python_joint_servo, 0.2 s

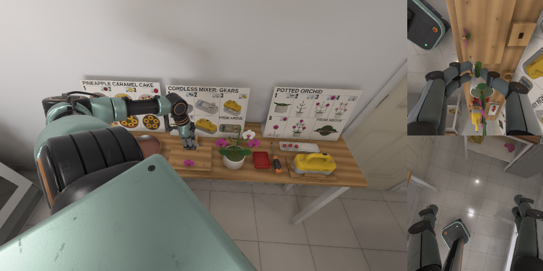R joints 43 92 120 -93 116 -42, 381 -495 640, 35 -30 -89, -45 -89 12, 126, tips 0 -75 146, 12 74 147, -12 74 147. L joints -22 69 99 75 -61 -133, 389 484 165, 15 -16 -97, 74 68 1, 12, tips 0 16 144, 12 -13 146, -12 -14 146. Torso joints 925. Base. Head 50 50. Camera 102 59 833, 41 50 -77, 77 -64 0
right.servo_j([0.758, 1.611, 2.100, -1.625, 2.022, -0.738])
right.gripper.move(0.126)
right.move_thumb(0.000, -0.075, 0.146)
right.move_index(0.012, 0.074, 0.147)
right.move_middle(-0.012, 0.074, 0.147)
left.servo_j([-0.387, 1.209, 1.720, 1.313, -1.065, -2.316])
left.gripper.move(0.012)
left.move_thumb(0.000, 0.016, 0.144)
left.move_index(0.012, -0.013, 0.146)
left.move_middle(-0.012, -0.014, 0.146)
torso.move(0.925)
base.move(0.000, 0.000, 0.000)
head.move(0.877, 0.872)

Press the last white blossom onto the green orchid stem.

right.servo_j([0.749, 1.624, 2.099, -1.618, 2.008, -0.738])
left.servo_j([-0.232, 1.105, 1.792, 1.152, -1.223, -2.191])
left.gripper.move(0.000)
left.move_thumb(0.000, -0.014, 0.126)
left.move_index(0.012, 0.011, 0.133)
left.move_middle(-0.012, 0.013, 0.133)
head.move(0.875, 0.871)
